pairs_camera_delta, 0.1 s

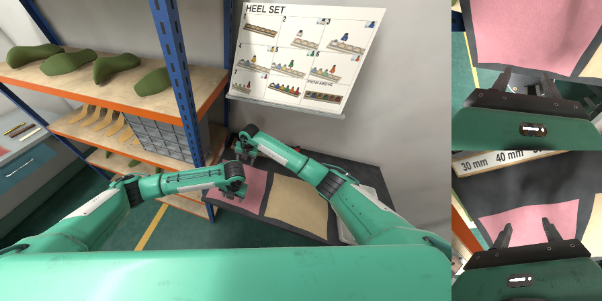R 106 61 826, 0 65 76, 94 26 -22, 66. L 30 214 691, 0 64 77, 94 26 -21, 66. Base. Camera 730, 0 -65 -76

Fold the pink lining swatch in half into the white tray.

R: position x=-1 y=+6 z=+11 | L: position x=+0 y=+6 z=+10 | base forward=+0 left=+0 turn_left=+0.0
